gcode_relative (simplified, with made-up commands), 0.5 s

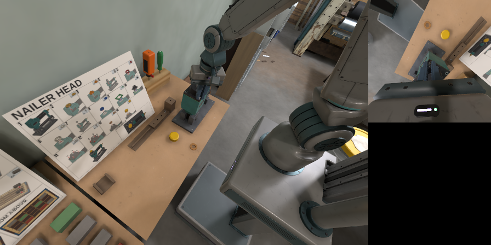R 410 -1 214, 0 0 -100, 75 66 0, 8. Base. Camera 253 453 650, 24 -56 -79, -81 -57 16

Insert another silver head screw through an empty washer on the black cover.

G91 G1 X-0.4 Y0.0 Z-2.8 A0.0 B0.0 C0.0 S23.0
